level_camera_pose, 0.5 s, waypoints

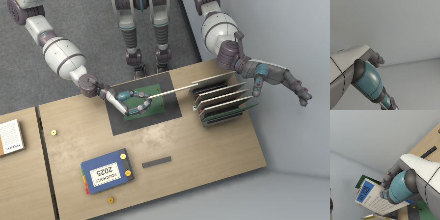R -70 975 236, 96 0 26, 26 17 -95, 0, tips 22 48 153, 29 69 155, 6 69 153. L 339 665 174, -7 -56 -83, -100 -2 10, 119, tips 21 14 152, 30 -130 154, 6 -130 154. Base. Camera 1189, 1 98 19, 100 -1 0
R483744309596500526526517405000t500500500i500500500m500500500 L585666293493444417400498510119t500500500i500500500m500500500 B500500500

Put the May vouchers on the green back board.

R471748309597499524521553418000t503524490i500484494m500493498
